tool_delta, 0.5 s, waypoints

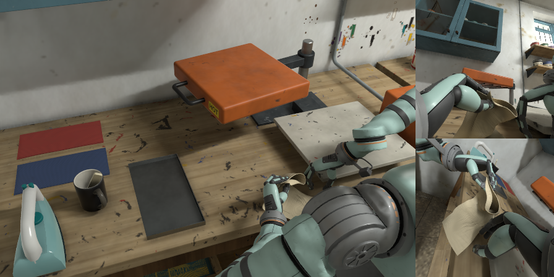R 305 784 787, -2 100 -6, -96 0 29, 24, tips 13 21 104, 18 57 106, 4 58 105. L 201 731 753, 57 22 79, 53 64 -56, 0, tips 13 -32 105, 18 -44 106, 3 -44 106. Camera 832, -1 61 79, 100 1 0

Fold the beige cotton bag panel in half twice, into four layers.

R506506508494505502501t500500500i500500500m500500500 L497484497497503482500t501488496i499508497m500504498
